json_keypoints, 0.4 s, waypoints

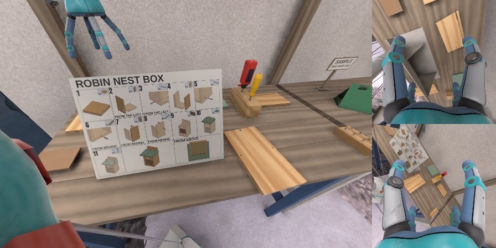R 398 -326 1435, 27 85 -46, 94 -34 -6, 126, tips 0 -73 123, 72 0 123, 0 72 123, -72 0 123. L 344 492 1160, 0 0 -100, 29 96 0, 126, tips 0 73 123, 73 0 123, 0 -73 123, -73 0 123. Base. Head 35 42. Camera 144 48 1244, 61 43 -67, 57 -82 0
{"right": {"points": [364.9, -427.7, 1489.8, 329.1, -301.4, 1439.8, 466.3, -350.7, 1430.4], "thumb": [0.0, -72.6, 123.2], "index": [72.4, 0.0, 123.3], "middle": [0.0, 72.4, 123.3], "ring": [-72.4, 0.0, 123.3]}, "left": {"points": [343.6, 492.0, 1280.3, 364.6, 561.6, 1160.1, 322.5, 421.7, 1160.5], "thumb": [0.0, 72.5, 123.0], "index": [72.7, 0.0, 123.2], "middle": [0.0, -72.9, 122.9], "ring": [-73.0, 0.0, 122.9]}, "base": [0.0, 0.0, 0.000], "head": [0.612, 0.737]}

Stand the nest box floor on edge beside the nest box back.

{"right": {"points": [365.1, -427.7, 1489.8, 329.3, -301.4, 1439.7, 466.5, -350.7, 1430.4], "thumb": [0.0, -72.5, 123.2], "ring": [-72.3, 0.0, 123.3]}, "left": {"points": [337.7, 543.1, 1248.8, 326.0, 615.3, 1128.9, 350.5, 471.2, 1128.8], "thumb": [0.0, 72.8, 122.6], "index": [72.2, 0.0, 123.2], "middle": [0.0, -72.4, 123.6], "ring": [-72.7, 0.0, 123.0]}, "base": [-0.1, 0.0, 0.001], "head": [0.610, 0.737]}
